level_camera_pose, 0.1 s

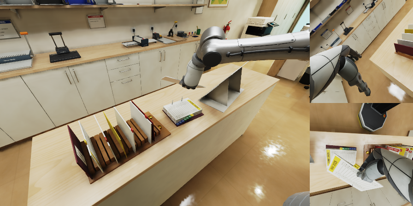R 152 308 563, -13 56 82, -24 78 -57, 0, tips 18 45 133, 18 58 135, 7 48 68, -12 47 60. L -574 208 158, 0 100 0, 25 0 -97, 104, tips 9 10 133, 25 -112 135, 6 -113 135, -11 -113 131. Base. Head -14 38. Camera 586, 0 62 79, 100 0 0
R538577391487556582476578443000t500500500i500500500m500500500r500500500 L356552289500600500525500403104t500500500i500500500m500500500r500500500 B500500500 E500500

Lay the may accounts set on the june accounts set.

R547588392474536590489591460000t505539477i509461475 L357552290500600500525500403104
